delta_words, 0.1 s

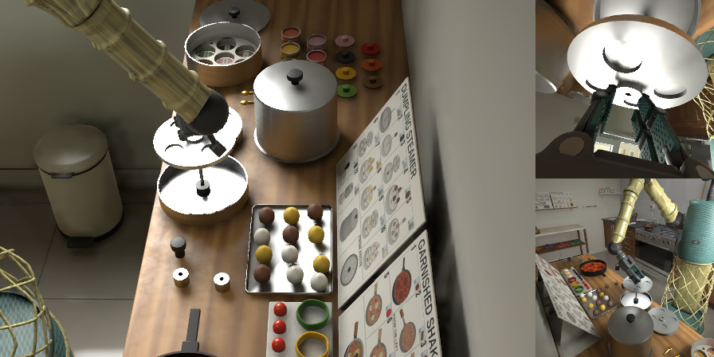R -220 1145 1352, -24 71 67, -94 0 -33, 36. Camera 1348, -3 70 72, 100 5 0

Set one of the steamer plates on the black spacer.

R down 8 close 36
